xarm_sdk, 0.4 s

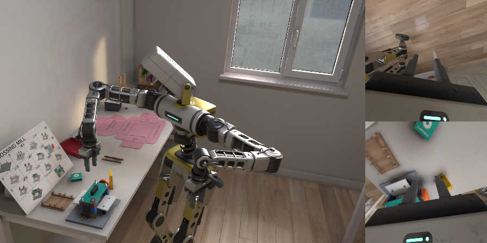R 440 -232 137, 0 0 -100, -93 -37 0, 44. L 331 370 229, 0 -2 -100, 100 0 0, 40. Base. Camera 1121 989 1072, -66 -61 -44, -70 72 6
right.set_servo_cartesian([440.1, -231.9, 136.6, -179.8, 0.0, -68.2])
right.set_gripper_position(337)
left.set_servo_cartesian([330.6, 370.0, 228.9, -179.9, 0.9, 90.2])
left.set_gripper_position(312)
base.move(0.0, 0.0, 0.0)

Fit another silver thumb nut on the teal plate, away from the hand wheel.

right.set_servo_cartesian([389.5, -318.4, 121.3, -180.0, 0.0, -56.5])
left.set_servo_cartesian([330.6, 369.7, 229.0, -179.9, 0.9, 90.1])
